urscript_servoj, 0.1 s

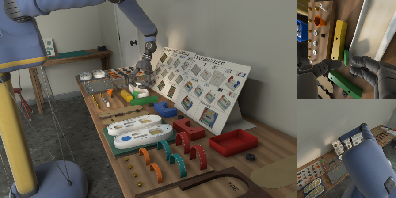R joints 97 48 -129 93 -79 21 128, 616 -461 45, -47 -3 -88, 88 3 -47, 22, tips 0 -23 159, 15 21 160, -15 21 160. Torso joints 790. Base. Camera -34 -1858 474, 43 84 -32, 87 -48 -9
servoj([1.6991, 0.8379, -2.2455, 1.6227, -1.3782, 0.3611, 2.2282])
rq_move(218)
set_thumb([0.000, -0.023, 0.159])
set_index([0.015, 0.021, 0.160])
set_middle([-0.015, 0.021, 0.160])
set_torso([0.790])
set_base([0.000, 0.000, 0.0000])

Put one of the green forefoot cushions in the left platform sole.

servoj([1.6914, 0.8388, -2.2460, 1.6234, -1.3731, 0.3557, 2.2239])
set_index([0.015, 0.022, 0.160])
set_base([0.000, 0.000, 0.0001])
